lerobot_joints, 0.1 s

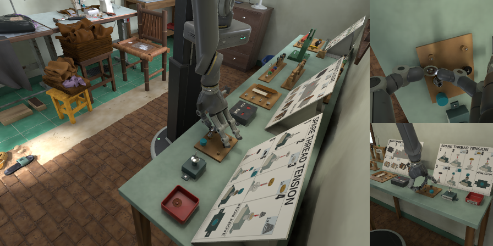R joints 63 45 20 126 -14 12 -43, 395 -246 40, 16 13 -98, 99 2 17, 21, tips 0 -24 158, 30 111 168, 0 20 160, -30 108 169. Torso joints 866. Camera 825 -748 603, -59 48 -65, 58 81 8
{"j1.pos": 63.3, "j2.pos": 45.0, "j3.pos": 20.2, "j4.pos": 126.3, "j5.pos": -13.7, "j6.pos": 11.9, "j7.pos": -43.1, "grip.pos": 14, "thumb_x.pos": 0.0, "thumb_y.pos": -24.3, "thumb_z.pos": 158.1, "index_x.pos": 30.3, "index_y.pos": 110.9, "index_z.pos": 168.3, "middle_x.pos": 0.0, "middle_y.pos": 19.9, "middle_z.pos": 159.8, "ring_x.pos": -30.3, "ring_y.pos": 108.0, "ring_z.pos": 169.4, "t1.pos": 865.5}

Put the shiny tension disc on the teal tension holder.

{"j1.pos": 63.5, "j2.pos": 43.3, "j3.pos": 20.7, "j4.pos": 125.5, "j5.pos": -15.2, "j6.pos": 14.0, "j7.pos": -44.9, "grip.pos": 4, "thumb_x.pos": 0.0, "thumb_y.pos": -21.3, "thumb_z.pos": 156.9, "index_x.pos": 30.3, "index_y.pos": 113.6, "index_z.pos": 165.6, "middle_x.pos": 0.0, "middle_y.pos": 16.7, "middle_z.pos": 158.8, "ring_x.pos": -30.3, "ring_y.pos": 105.4, "ring_z.pos": 170.5, "t1.pos": 865.5}
